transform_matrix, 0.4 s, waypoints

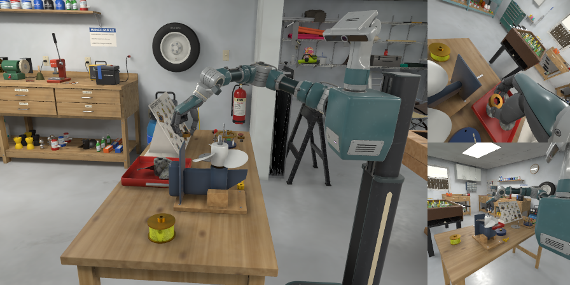R 632 -38 228, 0 0 -100, 93 38 0, 27, tips 15 26 124, 24 68 125, 7 69 125, -10 42 56, -22 41 51. Camera 489 1075 557, 3 -95 -31, -100 -4 3
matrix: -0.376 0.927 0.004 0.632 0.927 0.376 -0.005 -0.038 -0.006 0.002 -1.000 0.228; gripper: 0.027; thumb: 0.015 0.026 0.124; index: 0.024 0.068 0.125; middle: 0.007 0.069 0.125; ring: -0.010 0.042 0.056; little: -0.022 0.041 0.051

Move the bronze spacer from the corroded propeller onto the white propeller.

matrix: -0.440 0.898 -0.001 0.561 0.898 0.440 -0.001 0.025 -0.001 -0.002 -1.000 0.265; gripper: 0.013; thumb: 0.017 0.051 0.116; index: 0.022 0.055 0.121; middle: 0.006 0.056 0.120; ring: -0.010 0.041 0.057; little: -0.021 0.041 0.051
